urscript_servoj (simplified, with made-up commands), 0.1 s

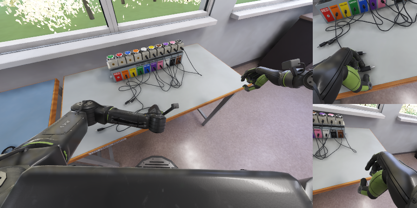R joints 79 93 -81 108 93 -41 31, 467 -408 192, 15 41 -90, 98 -17 9, 13, tips 17 27 106, 17 66 108, 6 44 74, -10 40 66, -22 40 59. L joints 56 17 -96 115 12 -99 138, 401 -22 -3, 21 -35 -91, -83 -55 2, 11, tips 17 -27 107, 18 -64 108, 6 -44 74, -10 -40 66, -21 -39 60. Torso joints 450. Base. Head 1 56. Camera 94 -1 558, 56 1 -83, 2 -100 0
right: servoj([1.3864, 1.6211, -1.4091, 1.8833, 1.6182, -0.7070, 0.5445])
right: rq_move(222)
right: set_thumb([0.017, 0.027, 0.106])
right: set_index([0.017, 0.066, 0.108])
right: set_middle([0.006, 0.044, 0.074])
right: set_ring([-0.010, 0.040, 0.066])
right: set_little([-0.022, 0.040, 0.059])
left: servoj([0.9780, 0.2975, -1.6724, 2.0005, 0.2179, -1.7295, 2.4089])
left: rq_move(225)
left: set_thumb([0.017, -0.027, 0.107])
left: set_index([0.018, -0.064, 0.108])
left: set_middle([0.006, -0.044, 0.074])
left: set_ring([-0.010, -0.040, 0.066])
left: set_little([-0.021, -0.039, 0.060])
set_torso([0.450])
set_base([0.000, 0.000, 0.0000])
set_head([0.0213, 0.9697])

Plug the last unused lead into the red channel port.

right: rq_move(221)
right: set_ring([-0.010, 0.041, 0.066])
right: set_little([-0.022, 0.039, 0.059])
left: servoj([0.9767, 0.3015, -1.6729, 1.9942, 0.2158, -1.7197, 2.4070])
left: rq_move(241)
left: set_thumb([0.017, -0.033, 0.107])
left: set_index([0.018, -0.059, 0.108])
left: set_middle([0.007, -0.043, 0.074])
left: set_ring([-0.010, -0.040, 0.065])
set_base([0.000, 0.000, -0.0002])
